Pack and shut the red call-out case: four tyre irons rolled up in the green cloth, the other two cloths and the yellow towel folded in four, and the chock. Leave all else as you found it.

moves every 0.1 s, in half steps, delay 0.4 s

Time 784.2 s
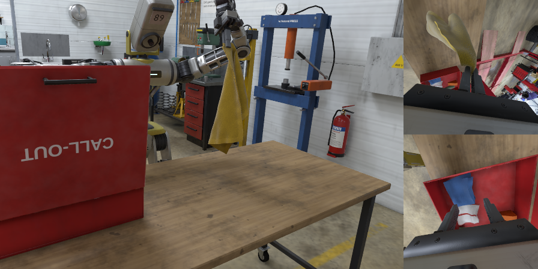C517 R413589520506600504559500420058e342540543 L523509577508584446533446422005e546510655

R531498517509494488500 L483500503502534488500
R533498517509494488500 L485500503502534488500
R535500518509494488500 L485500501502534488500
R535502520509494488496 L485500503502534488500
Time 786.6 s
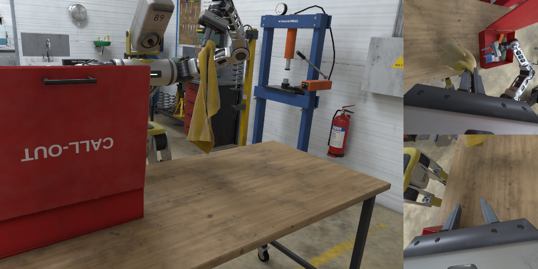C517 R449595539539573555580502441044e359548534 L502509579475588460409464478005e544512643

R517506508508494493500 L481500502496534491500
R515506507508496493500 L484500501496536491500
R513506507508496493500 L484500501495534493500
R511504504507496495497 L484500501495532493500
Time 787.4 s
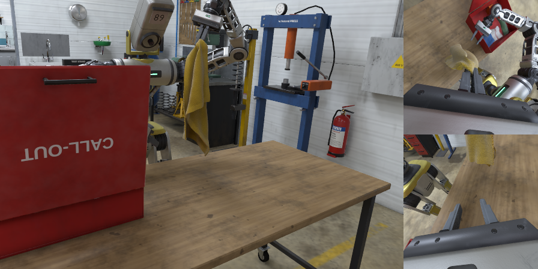C517 R457598543542558570586500449043e369555531 L494509580467590470408477532005e541512636

R504502501 L494500501498512498500
R503502503502500498500 L496500499500508498500
R502500502
hold
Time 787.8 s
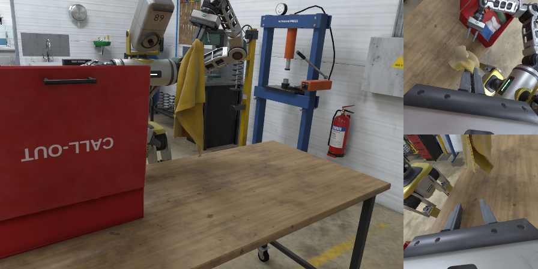C517 R459599544541554573587500451040e371557531 L492509580466590474414482547005e540511634

hold
hold
hold
hold
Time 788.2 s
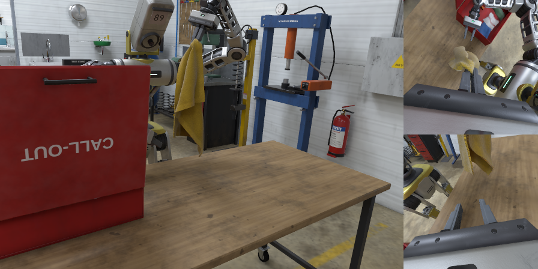C517 R459599544542553574587500451040e371557531 L491509580466591475416482551005e540511633

hold
hold
hold
hold
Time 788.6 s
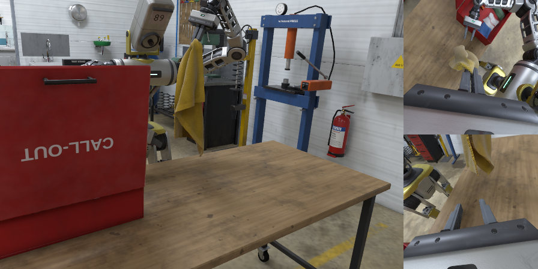C517 R459599544542553574587499451040e371557531 L491509580466591475416482551005e540511633

hold
hold
hold
hold
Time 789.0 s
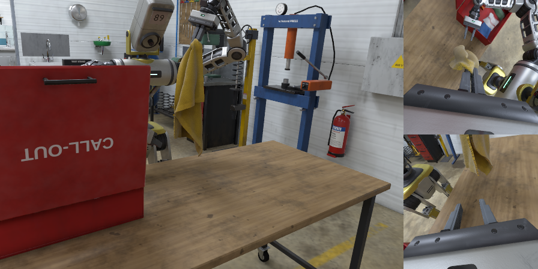C517 R459599544542553574587499451040e371557531 L491509580466591475416482551005e540511633

hold
hold
hold
hold
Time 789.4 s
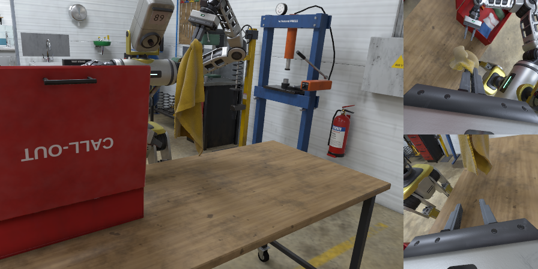C517 R459599544542553574587499451040e371557531 L491509580466591475416482551005e540511633

hold
hold
hold
hold
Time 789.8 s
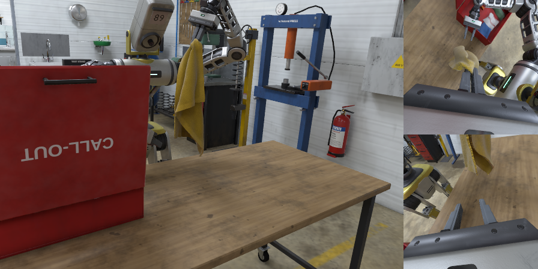C517 R459599544542553574587499451040e371557531 L491509580466591475416482551005e540511633

hold
hold
hold
hold
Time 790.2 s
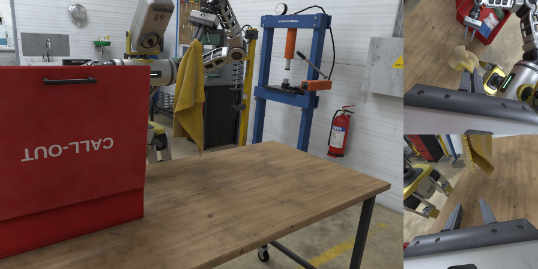C517 R459599544542553574587500451040e371557531 L491509580466591475416482551005e540511633

hold
hold
hold
hold
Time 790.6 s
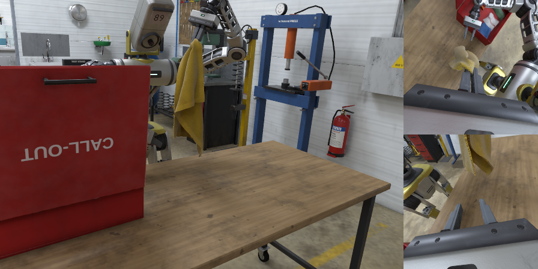C517 R459599544542553574587499451040e371557531 L491509580466591475416482551005e540511633

hold
hold
hold
hold
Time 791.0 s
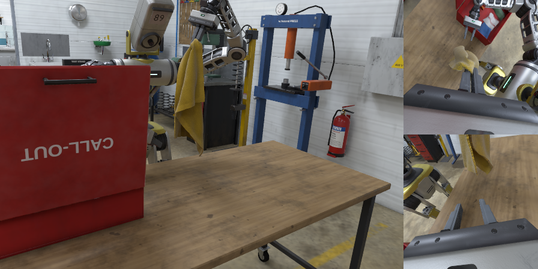C517 R459599544542553574587499451040e371557531 L491509580466591475416482551005e540511633

hold
hold
hold
hold
hold
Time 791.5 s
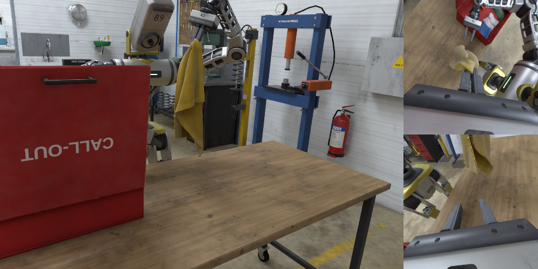C517 R459599544542553574587499451040e371557531 L491509580466591475416482551005e540511633

hold
hold
hold
hold
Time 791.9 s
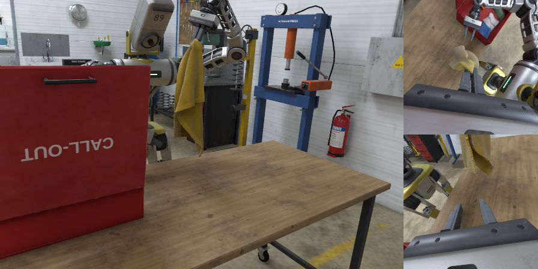C517 R459599544542553574587499451040e371557531 L491509580466591475416482551005e540511633

hold
R507494504502496498500
R516488512507492497497
R531480519511486496500
R543472528513482495500
R548468533516478493500
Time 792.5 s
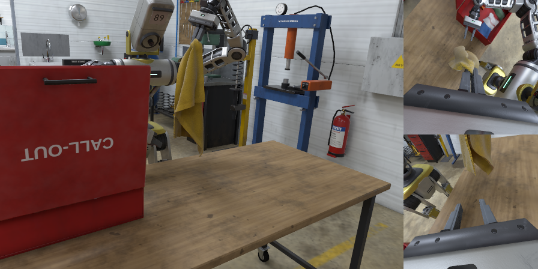C517 R459599544542553574587499451040e371557531 L491509580466591475416482551005e540511633

R547470537516478493497e570506498
R537484537513486495500e551504501 L500500500
R527496536507494497500
R517508536504498499500
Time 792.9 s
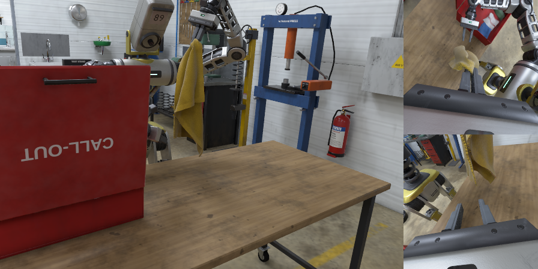C517 R467594549534545583592500462037e384559530 L491509580466591475416482551005e540511633

R514512538
R512514539502500498500
R512514539502500498500
R509514533
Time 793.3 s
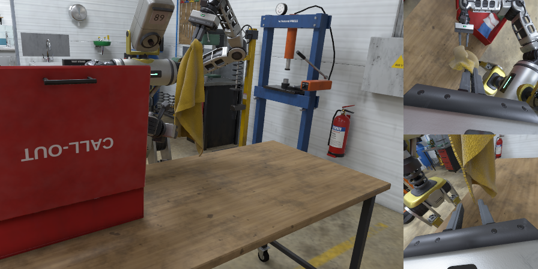C517 R474591556528537589595500470034e391560530 L491509580466591475416482551005e540511633

R507510524502500500500
R503504513
hold
R500500500
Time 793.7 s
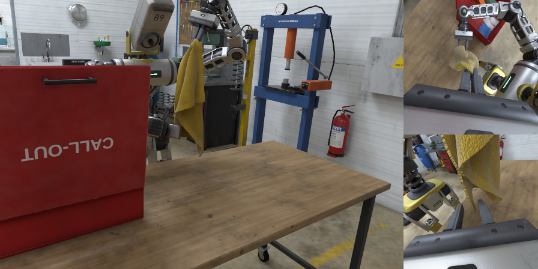C517 R477594564527535590596500471034e392563531 L491509580466591475416482551005e540511633

hold
R500500500500500498482
hold
R500500500500500500500
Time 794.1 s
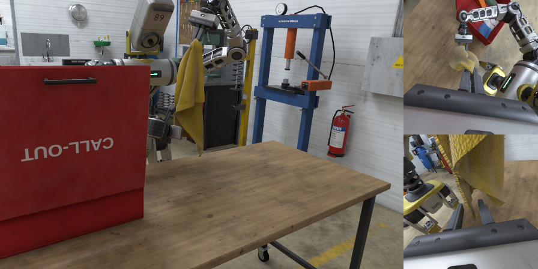C517 R478595568527534590596500471034e393564531 L491509580466591475416482551005e540511633

hold
hold
R500500500500500500484
hold
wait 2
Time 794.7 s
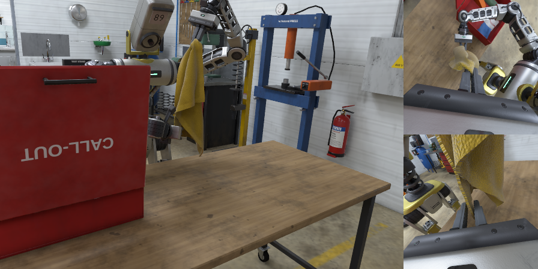C517 R478595568528534590596500471016e393564531 L491509580466591475416482551005e540511633

hold
hold
hold
hold
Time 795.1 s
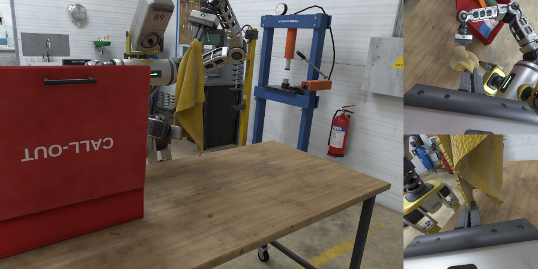C517 R478595568528534590596500471003e393564531 L491509580466591475416482551005e540511633

L500502500502496502500
R502498502498502502500 L500502500503488503500
L500504500505486503500
R500498500498502502500 L500502502505484505500
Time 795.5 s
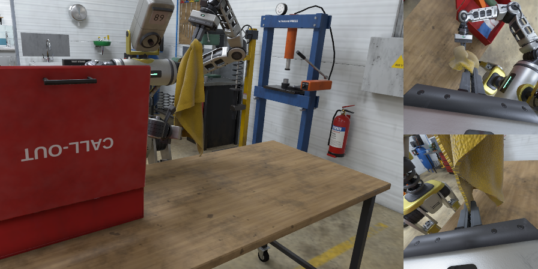C517 R478595568528534590596500471003e393564531 L491509580466591475416482551005e540511633

R498498500496502501500 L500504502505484505500
L502504502507482506500
R498498500498502500500 L502502502507482506500
R498498500498504502500 L502502502507480506500
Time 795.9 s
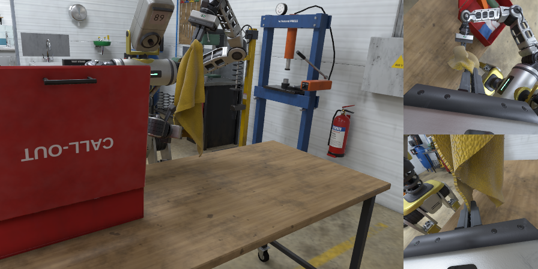C517 R478595568528535589595500470003e392564531 L491509580466591475413480544005e540511634

R498498500496502501500 L503502505507480506500
R498498502496502501500 L503502505509478506500
R496498501 L503502505509478508500e505496515
R494500499498502502500 L503504507509478508500
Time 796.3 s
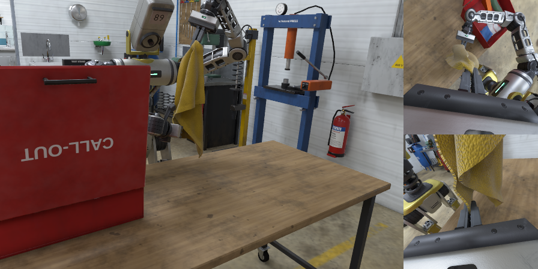C517 R478595568529537588595500468003e390563531 L491510580466590475408474530005e541512635

R494500499496504501500 L506502509509476506500
R494500499496504501500 L507502508509476506500
R492500498496502501500 L507502508509476508500
R490500500496502501500 L506504509509476508500
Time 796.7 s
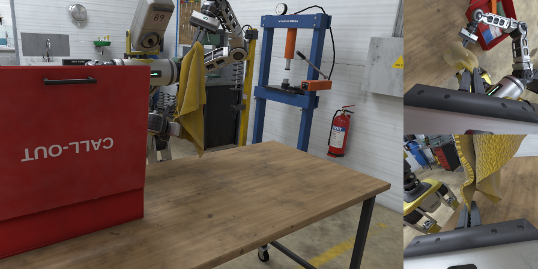C517 R477594568530540587594500467003e390562530 L492511581465590475406468515005e541511637

R490500500496504501500 L508504512509476508500
R490498500495504503500 L510504512511474506500
R488498498495504503500 L510504512511474506500
R488500498493506503500 L509506514510474508500e507500524
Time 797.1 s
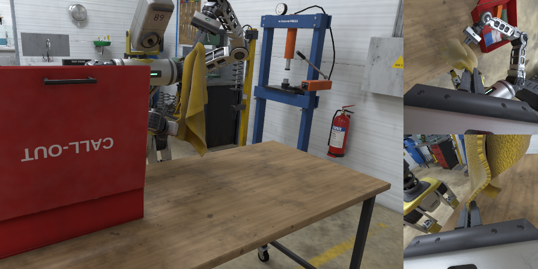C517 R475594568532543585594499465003e386560530 L493512583465590474408462494005e543511641

R488500498493506505500 L511506515510472508500e508500528
R486498497491506504500 L513506515510472508500
R486496499491508504500 L513508517510474508500
R484498499491508506500 L513510517510474508500
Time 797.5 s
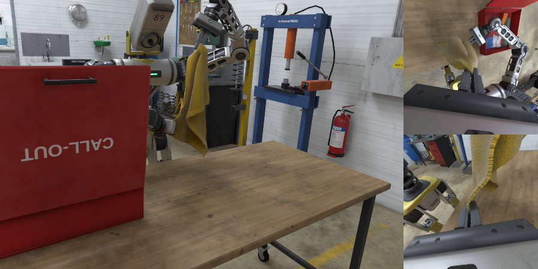C517 R473594568533547582593500462003e383559530 L495513586465590475413459474005e545512645

R484496499491508506500 L515510517510472510500
R484494497489508504500 L514512519510472510500
R482494496489506504500 L514514519510472508500
R482492496491506506500 L514514519512472509500
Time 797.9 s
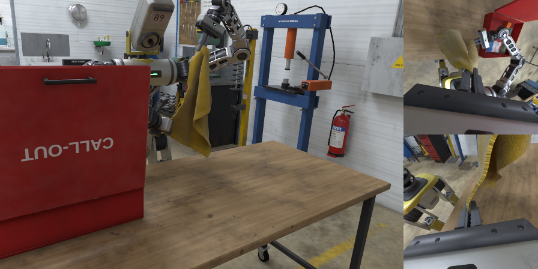C517 R470594567536552577591500458003e379556530 L497514589465590474421457456005e546512648

R482490498491508506500 L516516522512472509500
R482488500491508506500 L518518522510472508500e508512539
R480488500491508506500 L518520522510472508500e508512540
R480484498491508506500 L517522524510472508500
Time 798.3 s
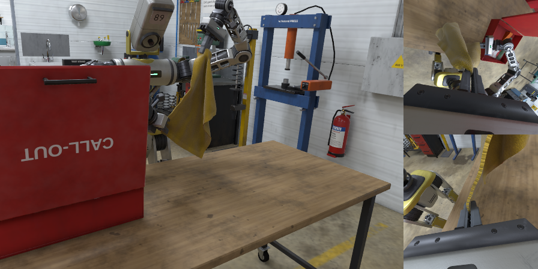C517 R467593567537560571589500454003e374552530 L500517593464589474435456438005e548515654

R480482498489508506500 L517526524512472509500
R480482500488508508500 L517528524512472511500
R480480500488510510500e483470505 L518528522510474510500
R480480498488510510500e487470505 L517530524510474508500
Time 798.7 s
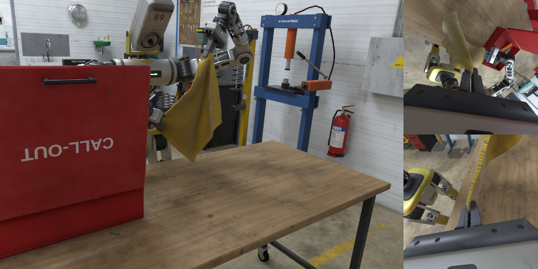C517 R462590567538567563585500448003e368547531 L504521598463589473455458421005e550518664

R480478500488510510500e489472506 L515532524512474509500
R480476500488510510500e491476506 L515532524512474509500
R482476500488510510500e489474506 L516532522510474508500
R481476502490510510500 L515534524510474508500
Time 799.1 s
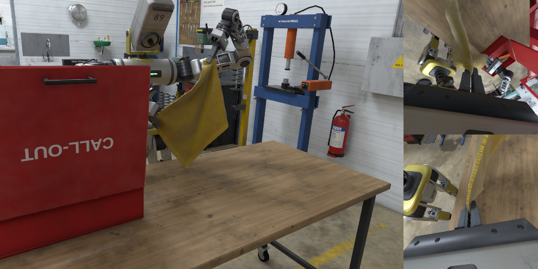C517 R457585566538575554582500442003e364541532 L508527603462589473476462411005e551523672

R483474503490510510500 L513534523510474508500
R483474503488510510500 L514534521510476508500
R485476503488510510500 L512534519510476508500
R487476505490508510500 L510534519509476508500
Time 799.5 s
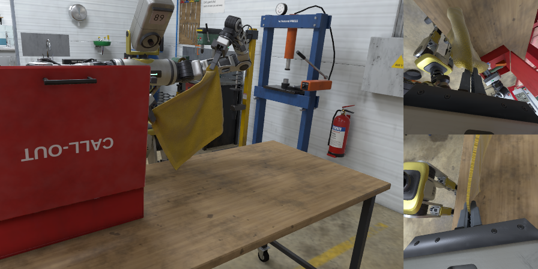C517 R453581566536582544577500436003e361535533 L512535609462588473496469405005e551528681

R489476506490508510500 L510534519509478508500
R489476506490510510500 L510532519509478508500
R491476506490510510500 L506530518509478508500
R491478506492510510500 L505530515511480506500
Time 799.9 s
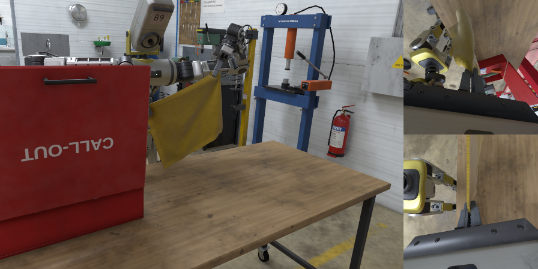C517 R450576567533587535573500431003e361532534 L514541613461588473513476404005e550532686

R492480509492508510500 L505530515511482506500
R492480509492508510500 L505528513509480506500
R494482509492510510500 L503526513507480506500
R496482509492510510500 L501524513507482508500
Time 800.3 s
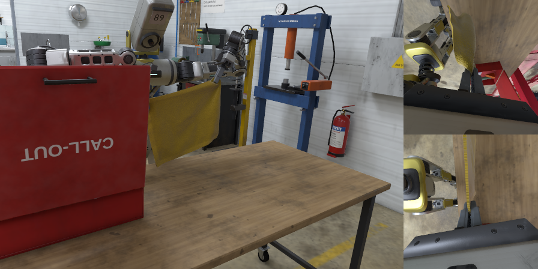C517 R447570568528593525567500426003e363525534 L516549617460587472532484407005e547537695

R496484507492508510500 L500524510509484508500
R498484508492508509500 L500522508507484506500
R500486510494508509500 L500522508507484504500
R498488510494506507500 L500520508507486504500
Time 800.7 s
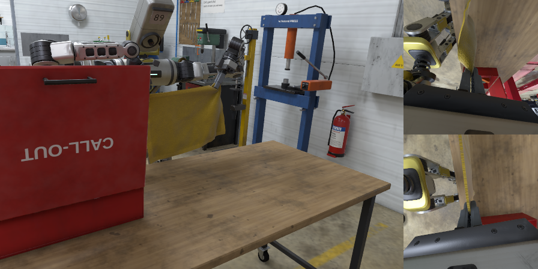C517 R446566570522596517562500422003e368519535 L517556620460587472545492411005e545539701

R499492504497504503500 L499510504503492503500
L500502502
hold
R500500500
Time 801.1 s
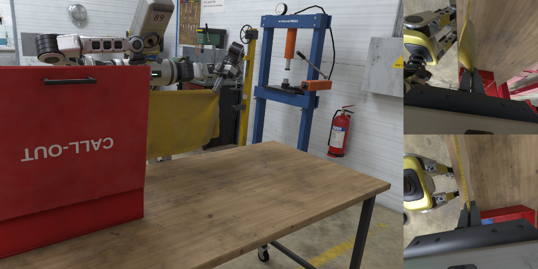C517 R445563572516598512558500419003e372515535 L516560621459587472554498416005e543541703

hold
hold
hold
hold
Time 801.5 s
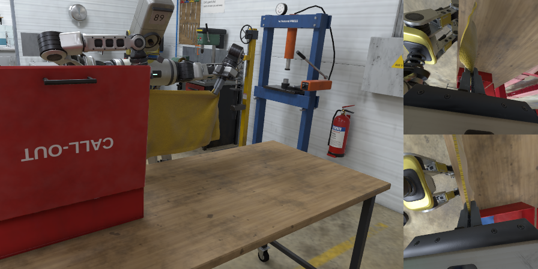C517 R445562573515598510557500418003e373514535 L516561622459587471557500418005e543541704

L500500500
hold
hold
hold
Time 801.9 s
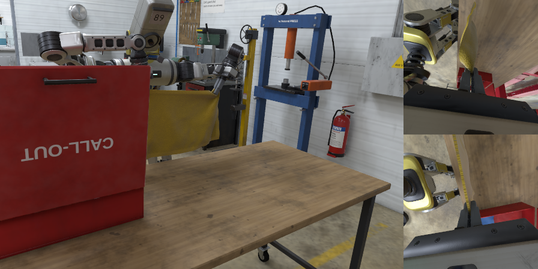C517 R445562573515598510557500418003e373514535 L516561622459587471557500418005e543541704

hold
hold
hold
hold
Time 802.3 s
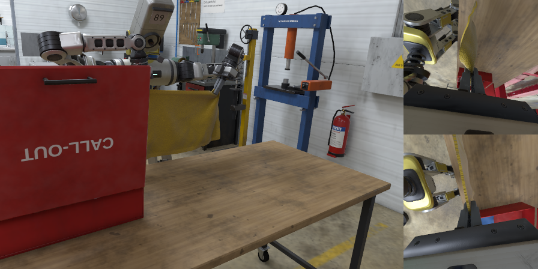C517 R445562573515598510557500418003e373514535 L516561622459587471557500418005e543541704

hold
hold
hold
hold
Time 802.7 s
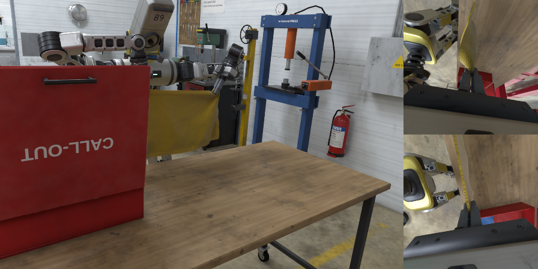C517 R445562573515598510557500418003e373514535 L516561622459587471557500418005e543541704

hold
hold
hold
hold
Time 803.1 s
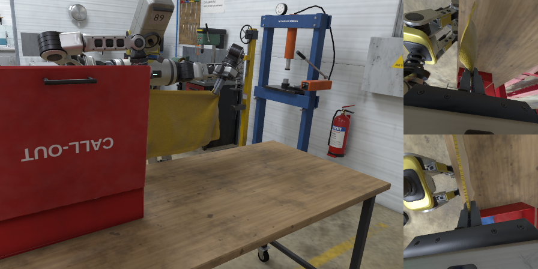C517 R445562573515598510557500418003e373514535 L516561622459587471557500418005e543541704

hold
hold
hold
R503500495 L505500495
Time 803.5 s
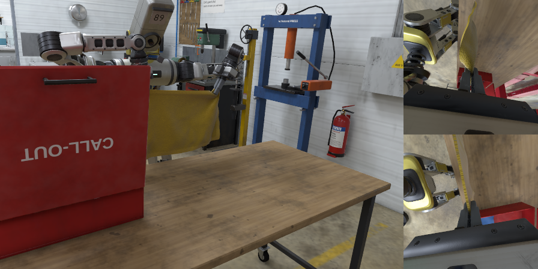C517 R445562573515598510557500418003e373514535 L516561622459587471557500418005e543541704

R509500488 L509500488
R515500477e506496501 L515502477
R521502470 L523502470
R529502459 L529502461
R533502452 L535502452
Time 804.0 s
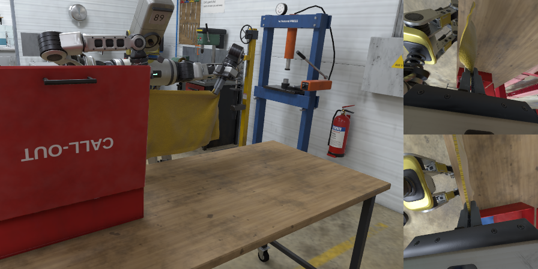C517 R446562572515598510557500418003e373514535 L517561621459587472557500418005e544541703

R536502444 L538502445
R539502441 L541502443e519486449
R541502441 L541502441500498500500e517484448
R541502441 L543502442e515486448
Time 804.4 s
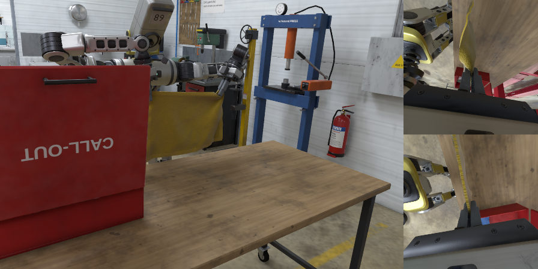C517 R452562563514598510557500418003e376515534 L523562612459587472557500418005e547539696

R541502441 L541504441
R541502441 L541504441
R540502439 L541502441
R540502439 L541502441
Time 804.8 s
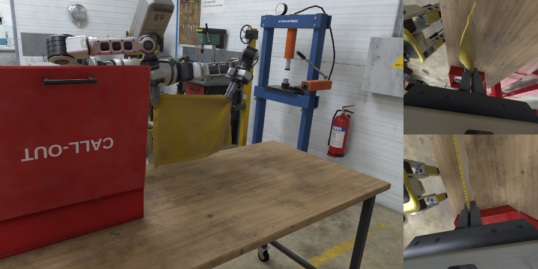C517 R461563550514598511557500418003e382517533 L532562600459587472557500418005e551536684

R541502441 L541502441
R541502441e544500503 L543502442e501488439
R539502441 L543502442
R539500441498500500500 L541502441
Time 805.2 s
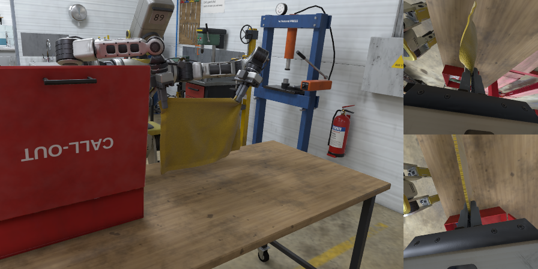C517 R470563537515598511557500418003e390519532 L541563587459586472557500418005e554535671

R539504443 L539506443
R538510447 L537510449
R527522461 L528522463
R515532477 L517534479
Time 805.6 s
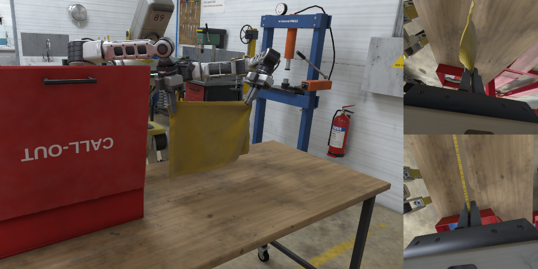C517 R478564526514598511557500418003e398519532 L549563575458586472557500418005e554533661

R500538498 L502540500
R488540516 L490540516e508514528
R483540523 L484540525e508512539
R480538524 L482538527e508512539
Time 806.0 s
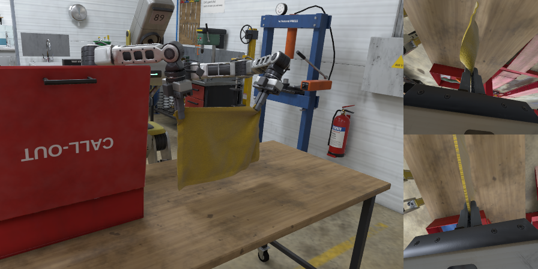C517 R485568516514598510557500418003e409523534 L556568565459587472557500418005e552535647

R480538526 L482536527
R480534528 L480534528
R479534530 L479534530
R479532530 L479530530
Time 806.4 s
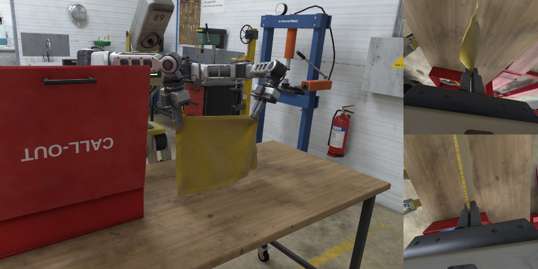C517 R482577520514598510557500418003e404526531 L553577570459587471557500418005e553538654

R477532530 L479530532
R477530530 L479532532
R479530530 L479532530
R479530532 L479530530
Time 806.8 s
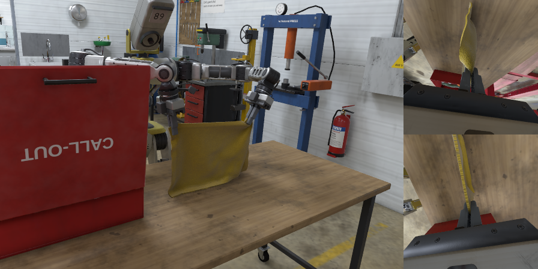C517 R477585526515598510557500418003e398528530 L548584576459587471557500418005e554541662

R477530532 L479530532
R477530532 L479530532
R479528530 L479528532
R477526530 L479526532
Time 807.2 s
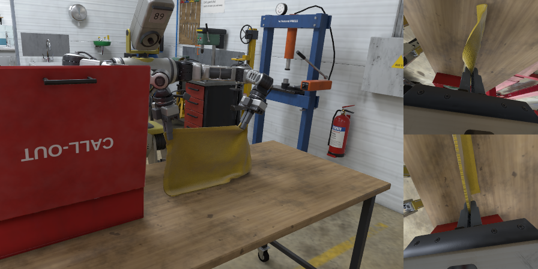C517 R473591532515598510557500418003e394530529 L544590582459587471557500418005e554543668

R477526530 L479526532
R477524530 L479524530
R479522530e487500501 L479524530
R479522530 L479522532e494500529
